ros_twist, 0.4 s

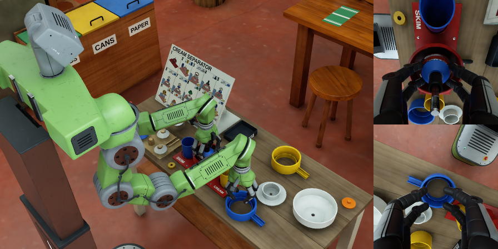R 453 -317 860, 0 0 -100, -39 92 0, 30, tips 19 -23 146, 18 23 147, -18 23 147, -18 -23 146. L 527 -57 847, 0 0 -100, 100 1 0, 49, tips 19 32 147, 18 -33 146, -18 -29 146, -18 29 146. Base. Camera -311 -1011 2174, 45 58 -68, 74 -66 -7

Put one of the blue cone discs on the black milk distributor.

right_twist: {linear: {x: 0.000, y: 0.000, z: 0.000}, angular: {x: 0.00, y: 0.00, z: 0.00}}
right_gripper: {position: 0.030}
right_thumb: {thumb_x: 0.000, thumb_y: 0.000, thumb_z: 0.000}
right_index: {index_x: 0.000, index_y: 0.000, index_z: 0.000}
right_middle: {middle_x: 0.000, middle_y: 0.000, middle_z: 0.000}
right_ring: {ring_x: 0.000, ring_y: 0.000, ring_z: 0.000}
left_twist: {linear: {x: 0.000, y: 0.001, z: 0.039}, angular: {x: 0.00, y: 0.00, z: 0.00}}
left_gripper: {position: 0.055}
left_thumb: {thumb_x: 0.001, thumb_y: 0.009, thumb_z: 0.000}
left_index: {index_x: 0.000, index_y: -0.006, index_z: 0.000}
left_middle: {middle_x: 0.000, middle_y: -0.009, middle_z: 0.000}
left_ring: {ring_x: 0.000, ring_y: 0.010, ring_z: 0.000}
cmd_vel: {linear: {x: 0.000, y: 0.000}, angular: {z: 0.000}}
